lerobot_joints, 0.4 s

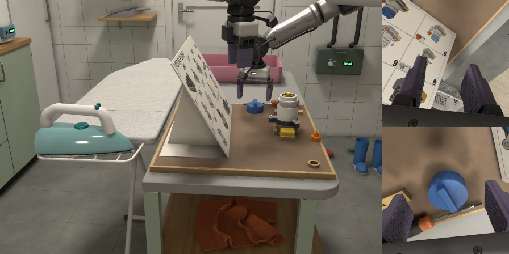R joints 59 28 -96 71 -112 63 -68, 539 -186 83, 0 -1 -100, 88 47 0, 90. L joints 75 31 -102 124 69 -82 -15, 359 81 278, 0 0 -100, -94 35 0, 46. Torso joints 602. Base. Camera -378 854 523, 72 -59 -38, -64 -77 -1
{"right_j1.pos": 58.6, "right_j2.pos": 27.9, "right_j3.pos": -95.9, "right_j4.pos": 70.6, "right_j5.pos": -111.7, "right_j6.pos": 62.6, "right_j7.pos": -68.5, "right_grip.pos": 96, "left_j1.pos": 75.4, "left_j2.pos": 31.1, "left_j3.pos": -101.6, "left_j4.pos": 124.3, "left_j5.pos": 68.6, "left_j6.pos": -81.9, "left_j7.pos": -14.6, "left_grip.pos": 49, "t1.pos": 601.8, "forward.pos": 0.0, "left.pos": 0.0, "turn_left.pos": 0.0}

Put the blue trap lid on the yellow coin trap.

{"right_j1.pos": 55.9, "right_j2.pos": 25.3, "right_j3.pos": -95.6, "right_j4.pos": 61.5, "right_j5.pos": -110.3, "right_j6.pos": 58.7, "right_j7.pos": -74.6, "right_grip.pos": 76, "left_j1.pos": 75.4, "left_j2.pos": 31.1, "left_j3.pos": -101.6, "left_j4.pos": 124.3, "left_j5.pos": 68.6, "left_j6.pos": -81.9, "left_j7.pos": -14.6, "left_grip.pos": 49, "t1.pos": 601.9, "forward.pos": 0.0, "left.pos": 0.0, "turn_left.pos": 0.0}
